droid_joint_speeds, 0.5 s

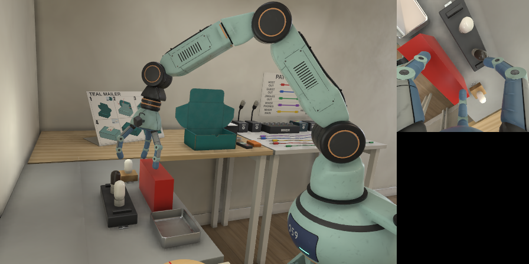R joints 23 22 92 16 48 21, 510 -177 143, 19 6 -98, 61 -79 7, 104, tips 0 -74 147, 45 26 147, -46 27 147. Torso joints 186. Camera 570 685 412, -26 -94 -20, -96 26 7

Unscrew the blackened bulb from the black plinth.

[-0.07, 0.20, -0.39, -0.18, 0.30, 2.06, 0.50, 0.000, 0.040, 0.002, -0.029, -0.016, -0.004, 0.028, -0.015, -0.004, 0.000]
